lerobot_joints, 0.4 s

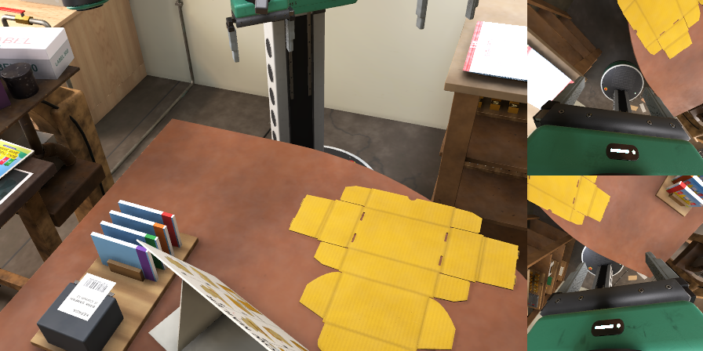R joints 102 57 -86 127 -76 98 -109, 441 -237 420, 0 0 -100, 0 -100 0, 110. L joints 102 47 -86 121 104 -97 75, 467 179 427, 0 0 -100, 0 -100 0, 110. Torso joints 705. Base. Camera 1478 -472 1011, -73 15 -67, 26 96 -7
{"right_j1.pos": 102.4, "right_j2.pos": 57.3, "right_j3.pos": -85.9, "right_j4.pos": 126.7, "right_j5.pos": -75.9, "right_j6.pos": 97.6, "right_j7.pos": -109.4, "right_grip.pos": 100, "left_j1.pos": 102.3, "left_j2.pos": 46.9, "left_j3.pos": -85.8, "left_j4.pos": 120.9, "left_j5.pos": 104.1, "left_j6.pos": -97.0, "left_j7.pos": 75.2, "left_grip.pos": 100, "t1.pos": 704.7, "forward.pos": 0.0, "left.pos": 0.0, "turn_left.pos": 0.0}

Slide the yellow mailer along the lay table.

{"right_j1.pos": 102.4, "right_j2.pos": 57.3, "right_j3.pos": -85.9, "right_j4.pos": 126.6, "right_j5.pos": -75.9, "right_j6.pos": 97.6, "right_j7.pos": -109.5, "right_grip.pos": 100, "left_j1.pos": 102.3, "left_j2.pos": 46.8, "left_j3.pos": -85.8, "left_j4.pos": 120.7, "left_j5.pos": 104.0, "left_j6.pos": -97.0, "left_j7.pos": 75.1, "left_grip.pos": 100, "t1.pos": 704.7, "forward.pos": 24.0, "left.pos": 15.3, "turn_left.pos": -7.4}
